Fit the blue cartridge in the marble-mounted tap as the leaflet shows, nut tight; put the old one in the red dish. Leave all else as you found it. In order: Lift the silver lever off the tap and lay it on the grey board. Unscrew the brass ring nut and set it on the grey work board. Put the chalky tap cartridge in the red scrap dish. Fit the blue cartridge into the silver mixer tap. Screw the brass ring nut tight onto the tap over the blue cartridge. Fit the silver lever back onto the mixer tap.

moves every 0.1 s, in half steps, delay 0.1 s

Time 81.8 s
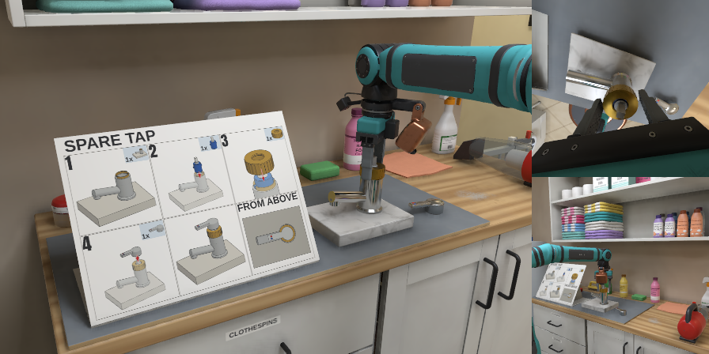C520 R559590499500600499538501593063

R501498497502366499500
R502498498502364500500
R500496498500364500500
R500498500500364500500
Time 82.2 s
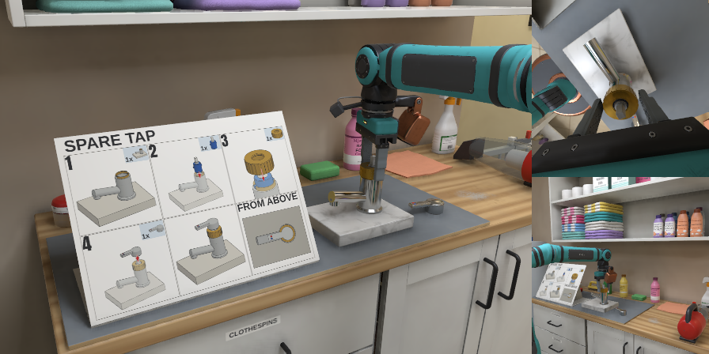C520 R559590499500600500461500592063

R501498498500364500500
R501498498500364500500
R500496497501364502500
R501496497501364502500
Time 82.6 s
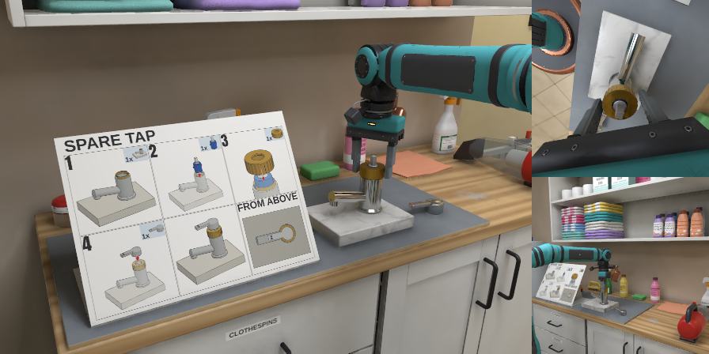C520 R559590499500600500407501536063

R501498498501366502500
R502498498500366500500
R500498500500364500500
R500498500500364500500
